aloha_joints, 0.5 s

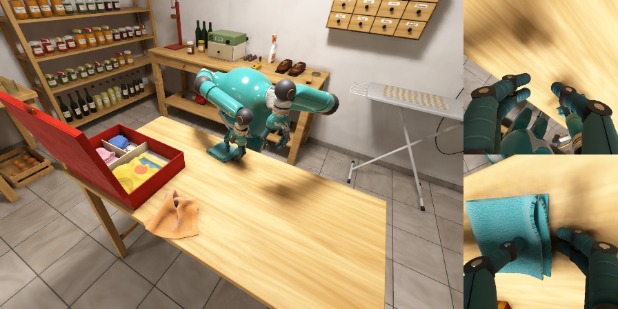R joints 144 5 -96 56 118 -92 -2, 443 166 27, -4 -22 -97, 18 96 -23, 44, tips 0 -31 145, 12 30 147, -12 30 146. L joints 132 93 -73 92 -71 111 -17, 492 376 194, 0 0 -100, 65 -76 0, 28, tips 0 23 145, 12 -22 147, -12 -22 147. Torso joints 326. Base. Camera 1203 565 714, -69 -36 -63, -50 86 5
[2.305, 1.623, -1.280, 1.613, -1.241, 1.934, -0.293, 0.22, 0.000, 0.023, 0.145, 0.012, -0.022, 0.147, -0.012, -0.022, 0.147, 2.509, 0.079, -1.674, 0.982, 2.064, -1.613, -0.040, 0.35, 0.000, -0.031, 0.145, 0.012, 0.030, 0.147, -0.012, 0.030, 0.146, 0.326, 0.000, 0.000, 0.000]

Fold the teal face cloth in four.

[2.305, 1.622, -1.280, 1.613, -1.241, 1.934, -0.293, 0.22, 0.000, 0.023, 0.145, 0.012, -0.022, 0.147, -0.012, -0.022, 0.147, 2.501, 0.081, -1.676, 0.994, 2.057, -1.604, -0.033, 0.35, 0.000, -0.031, 0.145, 0.012, 0.030, 0.147, -0.012, 0.030, 0.146, 0.326, 0.000, 0.000, 0.000]
